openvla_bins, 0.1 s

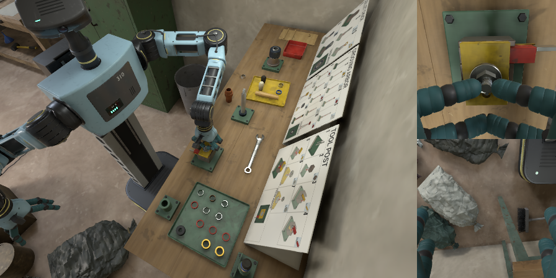R -572 274 752, 9 56 83, 54 -72 43, 112, tips 19 -66 131, 19 66 131, -19 66 131, -19 -66 131. L -1 27 961, 9 56 83, -88 -35 33, 7, tips 19 11 108, 19 -12 108, -19 -4 107, -19 5 107. Base. Camera 1741, -9 -56 -83

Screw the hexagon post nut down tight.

128 128 128 128 128 128 255 128 128 128 128 128 128 128 128 128 128 128 128 129 128 128 129 135 138 0 128 128 128 128 128 128 128 128 128 128 128 128 128 128 128
